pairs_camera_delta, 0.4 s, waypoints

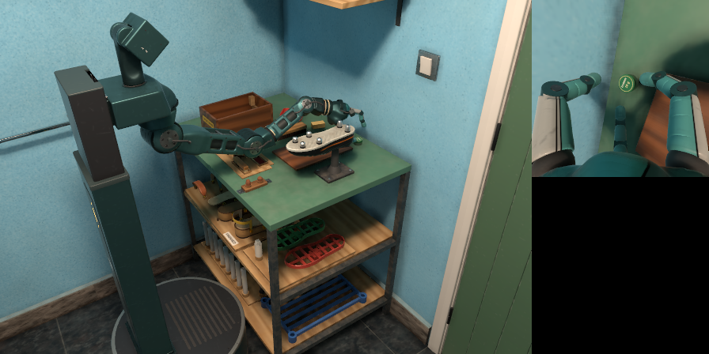R 351 -181 1809, 67 56 48, -72 63 28, 66, tips 0 -41 152, 36 21 152, -36 21 153. Base. Camera 913, -5 -84 -55

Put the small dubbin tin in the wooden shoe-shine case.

position x=+21 y=+17 z=+14 rotation rx=+0.1 ry=+0.0 rz=-0.1 grip=+1 thumb thumb_x=+0 thumb_y=-1 thumb_z=+0 index index_x=+1 index_y=+1 index_z=+0 middle middle_x=+0 middle_y=+0 middle_z=+0 | base forward=+0 left=+0 turn_left=+0.0
